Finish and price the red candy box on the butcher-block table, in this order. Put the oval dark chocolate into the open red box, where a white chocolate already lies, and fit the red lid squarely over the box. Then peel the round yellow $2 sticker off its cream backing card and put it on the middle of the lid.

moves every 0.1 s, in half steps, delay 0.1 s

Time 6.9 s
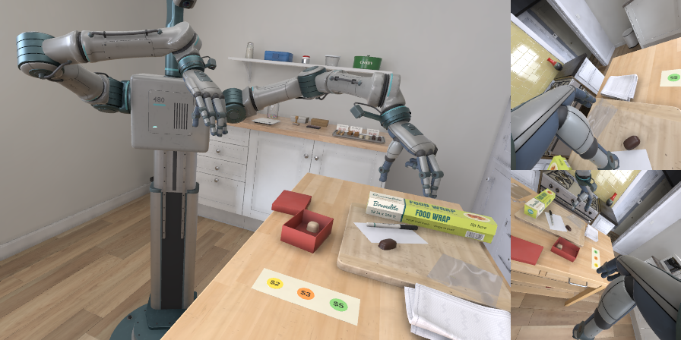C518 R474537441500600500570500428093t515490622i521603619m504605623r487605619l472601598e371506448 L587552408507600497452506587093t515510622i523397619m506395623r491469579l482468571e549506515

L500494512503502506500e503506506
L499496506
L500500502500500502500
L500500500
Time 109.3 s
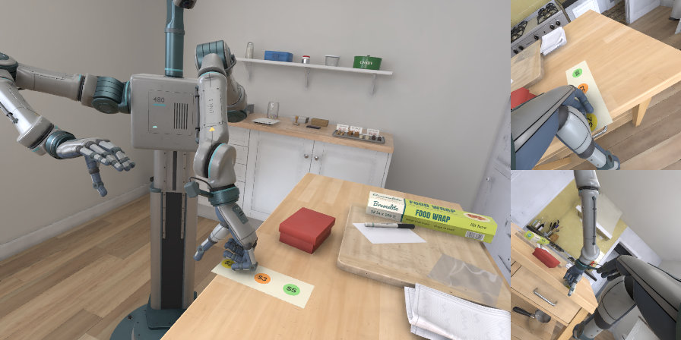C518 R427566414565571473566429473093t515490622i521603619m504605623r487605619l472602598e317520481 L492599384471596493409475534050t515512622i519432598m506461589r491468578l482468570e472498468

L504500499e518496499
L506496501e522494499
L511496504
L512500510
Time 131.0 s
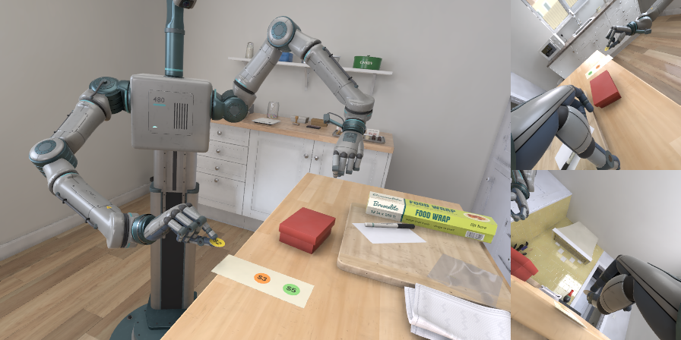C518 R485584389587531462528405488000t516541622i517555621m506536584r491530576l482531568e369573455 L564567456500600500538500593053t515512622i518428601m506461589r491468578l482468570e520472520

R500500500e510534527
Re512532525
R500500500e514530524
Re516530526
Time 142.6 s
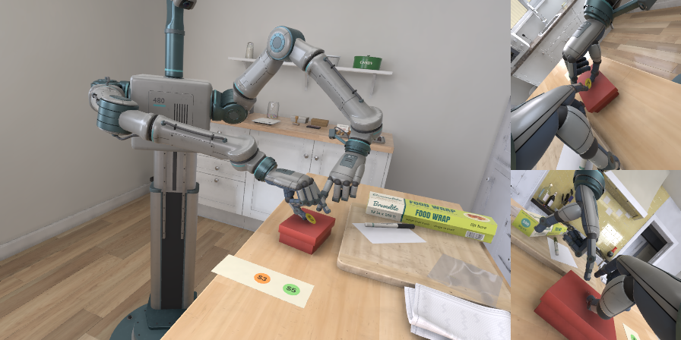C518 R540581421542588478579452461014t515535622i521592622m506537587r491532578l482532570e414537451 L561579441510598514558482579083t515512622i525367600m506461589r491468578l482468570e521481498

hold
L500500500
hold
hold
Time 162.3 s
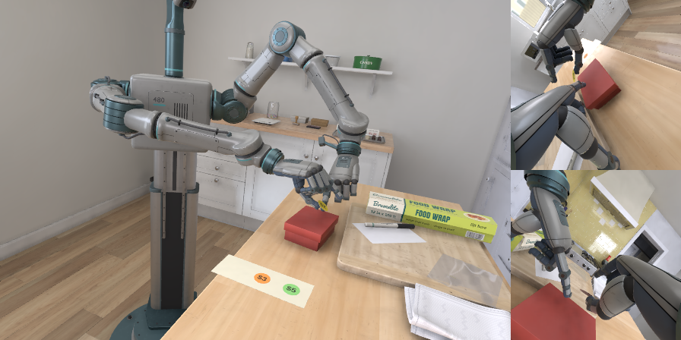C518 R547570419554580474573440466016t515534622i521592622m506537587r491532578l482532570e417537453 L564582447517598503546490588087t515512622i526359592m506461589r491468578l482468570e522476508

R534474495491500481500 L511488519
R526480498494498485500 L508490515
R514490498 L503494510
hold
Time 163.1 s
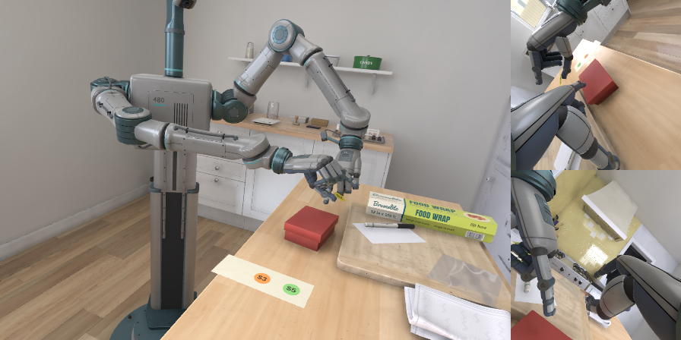C518 R554565418564571470564429470016t515534622i521592622m506537587r491532578l482532570e423544457 L566579451517598503546490588087t515512622i526359592m506461589r491468578l482468570e521475511

Rt497478500
Rt496471500
Rt496474500
Rt497480500
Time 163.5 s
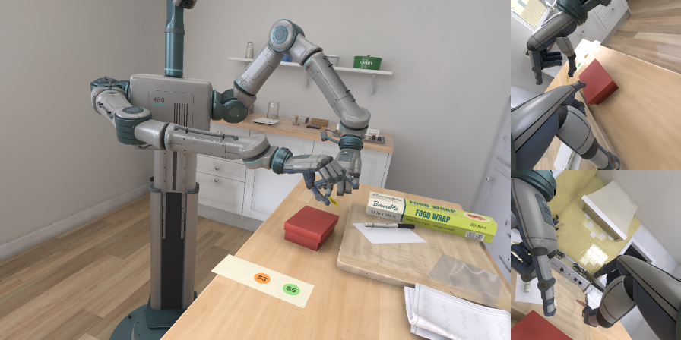C518 R554565418564571470564429470038t512511623i521592622m506537587r491532578l482532570e423545457 L566579451517598503546490588087t515512622i526359592m506461589r491468578l482468570e521475511

Rt497482499
hold
hold
Rt500498499
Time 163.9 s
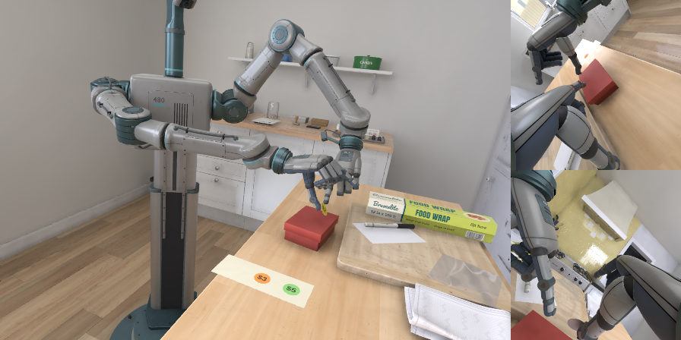C518 R554565418564571470564429470059t508491622i521592622m506537587r491532578l482532570e423545457 L566579451517598503546490588087t515512622i526359592m506461589r491468578l482468570e521475511

hold
hold
hold
hold
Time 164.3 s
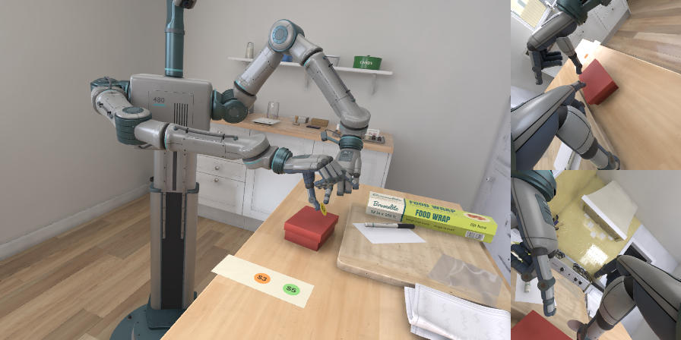C518 R554565418564571470564429470059t508490621i521592622m506537587r491532578l482532570e423545457 L566579451517598503546490588087t515512622i526359592m506461589r491468578l482468570e521475511

R499506504500502502500e498512502
R497514508e498514500
R497516508500502502500e498506498
R497518507501500504500e498502498
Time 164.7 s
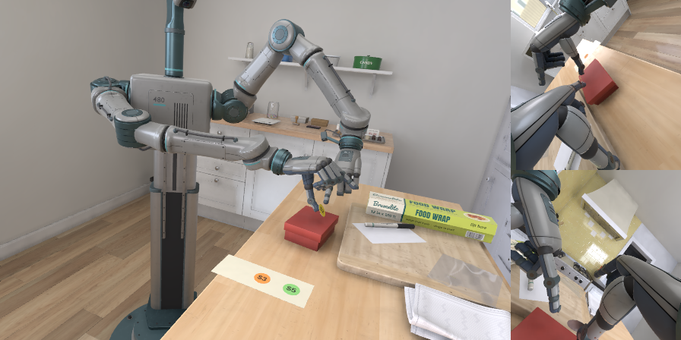C518 R553566419563571470564430469059t508490621i521592622m506537587r491532578l482532570e422546457 L566579451517598503546490588087t515512622i526359592m506461589r491468578l482468570e521475511

R497516507503500506500e498498498
R497514505503500506500e500496498
R496512503503500508500
R498510500503500508500
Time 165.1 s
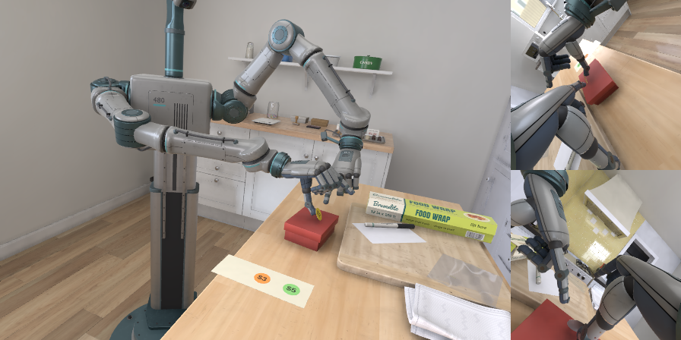C518 R553570421560574471567433468059t508490621i521592622m506537587r491532578l482532570e422546457 L566579451517598503546490588087t515512622i526359592m506461589r491468578l482468570e521475511

R498508500503500508500
R498508502505500509500
R498510502506500511500
R498510502506500511500
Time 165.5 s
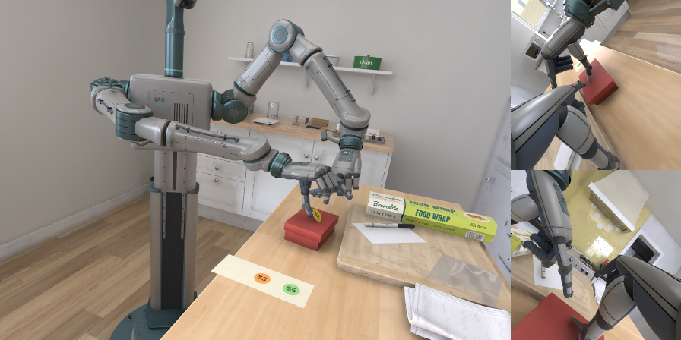C518 R552572421555579474571439466059t508490621i521592622m506537587r491532578l482532570e423542457 L566579451517598503546490588087t515512622i526359592m506461589r491468578l482468570e521475511

R498508500503500510500
R500506500503500508500
R500504500t501499500
Rt502498500
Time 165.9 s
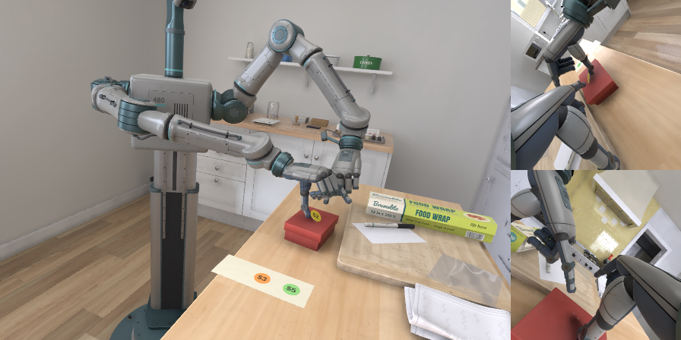C518 R551574421550583476575444464059t508490621i521592622m506537587r491532578l482532570e424538458 L566579451517598503546490588087t515512622i526359592m506461589r491468578l482468570e521475511

Rt503498500
Rt503497500
Rt504498500
hold
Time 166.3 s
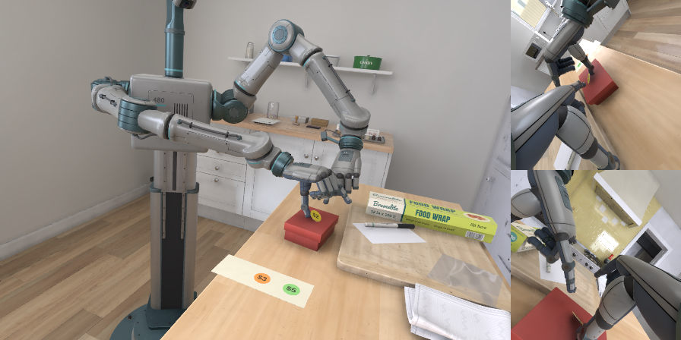C518 R551574421550583476575445464060t510489622i521592622m506537587r491532578l482532570e425537458 L566579451517598503546490588087t515512622i526359592m506461589r491468578l482468570e521475511

Rt505498499
Rt505499499
Rt505499499 L502500500
Rt504500500
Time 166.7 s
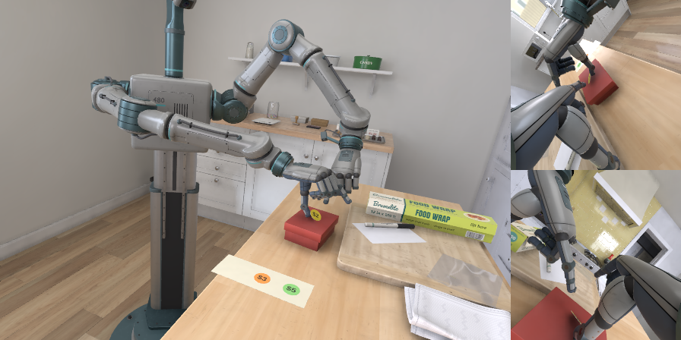C518 R551574421550583476575445464060t514489621i521592622m506537587r491532578l482532570e424537458 L566579451517598503546490588087t515512622i526359592m506461589r491468578l482468570e521475511

hold
Rt501500501
hold
hold
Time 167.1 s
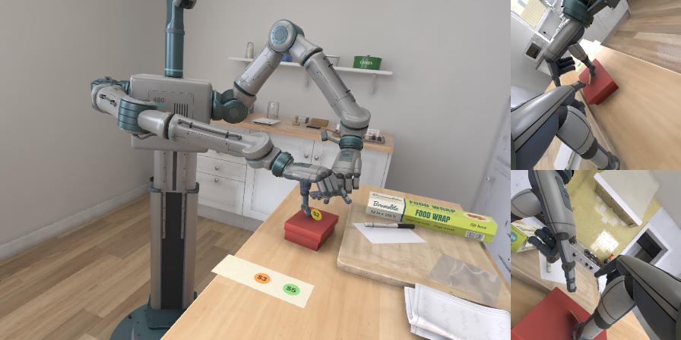C518 R551574421550583476575445464060t516489622i521592622m506537587r491532578l482532570e425537458 L567579451517598503546490588087t515512622i526359592m506461589r491468578l482468570e521475511

L500500500
hold
R500500500
R500496500
R499496496
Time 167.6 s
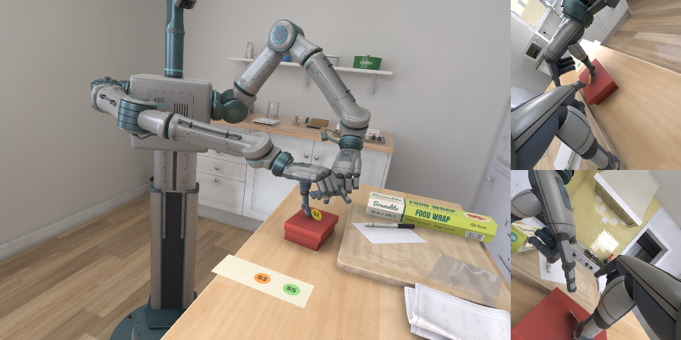C518 R551574421550583476575445464060t516490622i521592622m506537587r491532578l482532570e424537458 L566579451517598503546490588087t515512622i526359592m506461589r491468578l482468570e521475511

R497496494
R495498493
R493498493
R495500495
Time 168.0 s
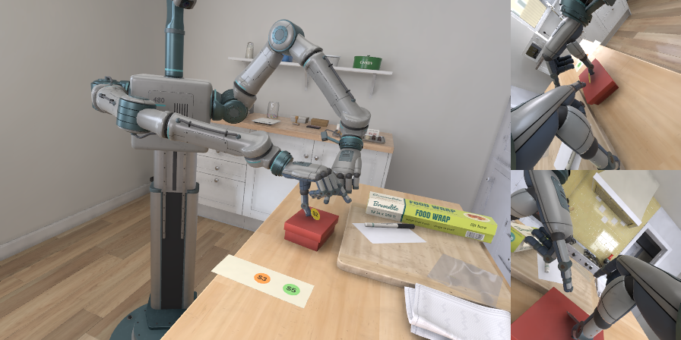C518 R551573420550583476575445464060t517489622i521592622m506537587r491532578l482532570e424537457 L566579451517598503546490588087t515512622i526359592m506461589r491468578l482468570e521475511

hold
hold
hold
hold
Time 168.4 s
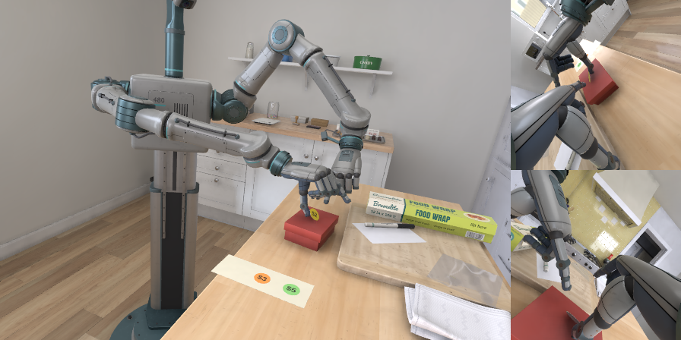C518 R550573419550583476575445464060t517489622i521592622m506537587r491532578l482532570e423536457 L567579451517598503546490588087t515512622i526359592m506461589r491468578l482468570e521475511

L498500498
L490504489
L483506480e493500483
L478508477
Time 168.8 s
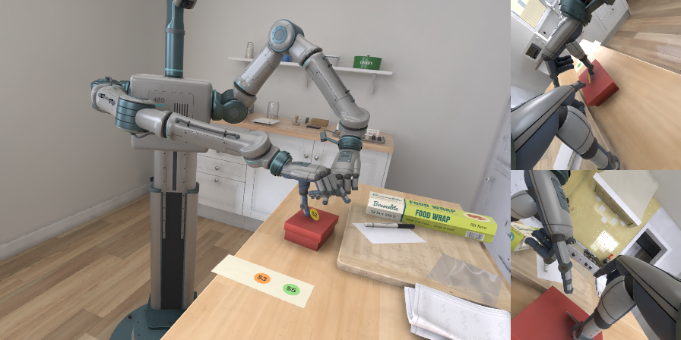C518 R550573420550583476575445464060t517489622i521592622m506537587r491532578l482532570e423536457 L565580450517598503546490588087t515512622i526359592m506461589r491468578l482468570e521475510

L476510477
L476510477
L481512479
L487516484
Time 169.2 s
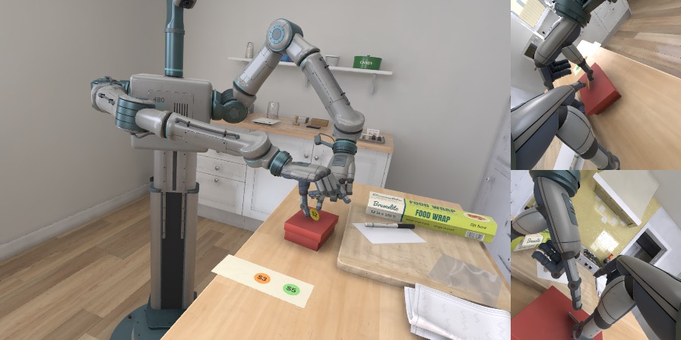C518 R550573420550583476575445464060t517489622i521592622m506537587r491532578l482532570e423536457 L560582445517598503546489588087t515512622i526359592m506461589r491468578l482468570e520475507

L495516491
L497510496
hold
Li501501501
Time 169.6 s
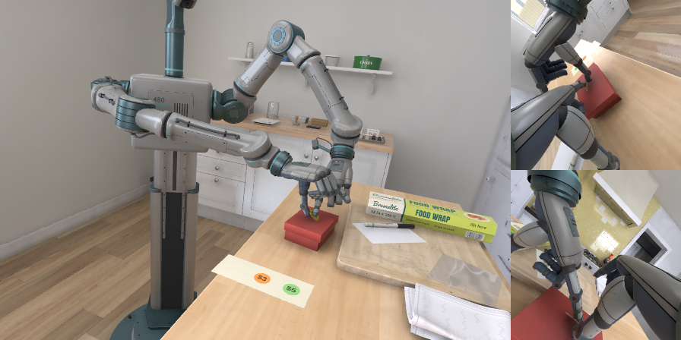C518 R550573419550583476575445464060t517489622i521592622m506537587r491532578l482532570e423536457 L559585443517598503546490588087t515512622i526359591m506461589r491468578l482468570e520476505

L500500500i501501502
Li502502502
Li502502503
Li502502502
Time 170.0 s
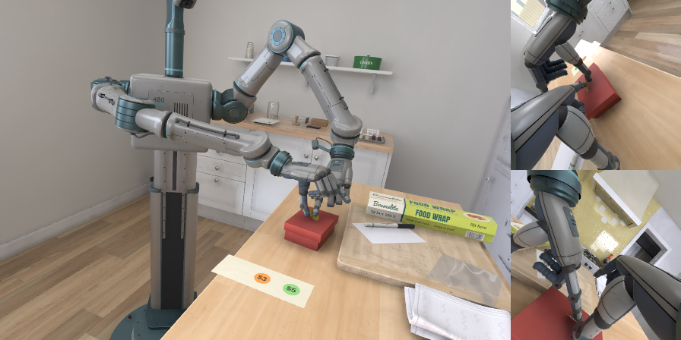C518 R550573419550583476575445464060t517489622i521592622m506537587r491532578l482532570e423536457 L559585443517598503546490588087t515512622i527360592m506461589r491468578l482468570e521476505

hold
L500502500i500500499
L500504500i500496494
Li499496494
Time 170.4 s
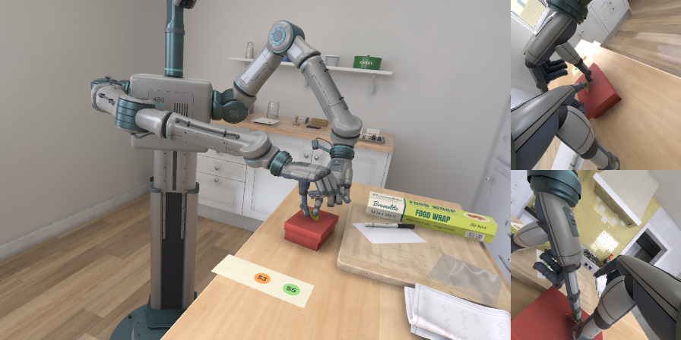C518 R550573420550583476575445464061t517488622i521592622m506537587r491532578l482532570e423536457 L559585443517599502546490588087t515512622i528360593m506461589r491468578l482468570e521476506

Li499496494
L500502500i499501501
L500502500i500503504
L500502500i500504505
